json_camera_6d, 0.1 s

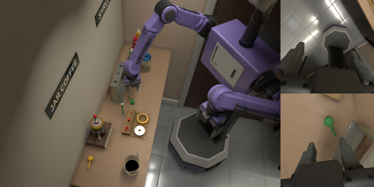R -48 -27 1425, -1 57 83, -96 23 -17, 51. L 279 132 971, -2 57 82, -46 -73 50, 94. Base. Camera 1280, 1 -57 -82
{"right": {"position": [-0.048, -0.027, 1.425], "rotation": [0.286, 0.792, -0.540, -0.958, 0.232, -0.168], "gripper": 0.051}, "left": {"position": [0.279, 0.132, 0.971], "rotation": [-0.887, 0.371, -0.274, -0.461, -0.734, 0.499], "gripper": 0.094}, "base": [0.000, 0.000, 0.000]}

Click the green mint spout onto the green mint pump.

{"right": {"position": [-0.049, 0.016, 1.448], "rotation": [0.495, 0.717, -0.490, -0.868, 0.399, -0.294], "gripper": 0.051}, "left": {"position": [0.279, 0.132, 0.972], "rotation": [-0.887, 0.371, -0.273, -0.461, -0.734, 0.499], "gripper": 0.094}, "base": [0.000, 0.000, 0.000]}
